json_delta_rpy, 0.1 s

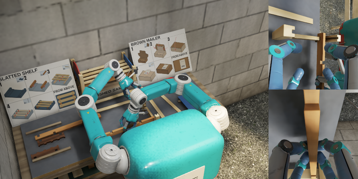R 328 89 82, 0 35 -94, -69 67 26, 14, tips 0 -14 122, 13 0 123, 0 13 122, -14 0 123. L 441 -28 178, -56 -43 -71, -35 -65 67, 54, tips 0 33 123, 33 0 123, 0 -34 123, -34 0 123. Base. Camera -669 468 1293, 69 -30 -66, -41 -91 -2

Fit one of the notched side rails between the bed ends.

{"right": {"position": {"x": -0.2, "y": 0.4, "z": -0.7}, "grip": 0.00}, "left": {"grip": 0.42}}
